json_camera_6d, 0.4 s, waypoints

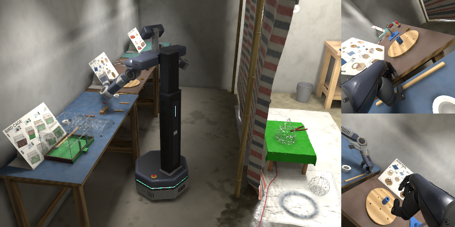R -284 -520 3029, -42 82 40, -91 -35 -22, 14, tips 17 27 107, 18 67 108, 6 44 74, -10 40 66, -22 39 60. L -569 -228 2948, 3 80 60, -15 59 -79, 13, tips 18 -27 107, 17 -67 108, 6 -44 75, -10 -41 66, -21 -39 59. Base. Camera 1185, -1 -89 -46
{"right": {"position": [-0.284, -0.520, 3.029], "rotation": [0.041, 0.456, -0.889, -0.909, -0.353, -0.223], "gripper": 0.014, "thumb": [0.017, 0.027, 0.107], "index": [0.018, 0.067, 0.108], "middle": [0.006, 0.044, 0.074], "ring": [-0.010, 0.040, 0.066], "little": [-0.022, 0.039, 0.060]}, "left": {"position": [-0.569, -0.228, 2.948], "rotation": [0.988, 0.070, -0.139, -0.153, 0.594, -0.790], "gripper": 0.013, "thumb": [0.018, -0.027, 0.107], "index": [0.017, -0.067, 0.108], "middle": [0.006, -0.044, 0.075], "ring": [-0.010, -0.041, 0.066], "little": [-0.021, -0.039, 0.059]}, "base": [0.000, 0.000, 0.000]}

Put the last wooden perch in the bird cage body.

{"right": {"position": [-0.284, -0.520, 3.029], "rotation": [0.041, 0.457, -0.888, -0.909, -0.352, -0.223], "gripper": 0.015, "thumb": [0.017, 0.027, 0.107], "index": [0.018, 0.067, 0.108], "middle": [0.006, 0.044, 0.074], "ring": [-0.010, 0.041, 0.066], "little": [-0.021, 0.039, 0.060]}, "left": {"position": [-0.570, -0.192, 2.964], "rotation": [0.987, 0.067, -0.148, -0.159, 0.599, -0.785], "gripper": 0.013, "thumb": [0.018, -0.028, 0.107], "index": [0.017, -0.066, 0.108], "middle": [0.006, -0.044, 0.075], "ring": [-0.010, -0.041, 0.066], "little": [-0.021, -0.039, 0.060]}, "base": [0.000, 0.000, 0.000]}
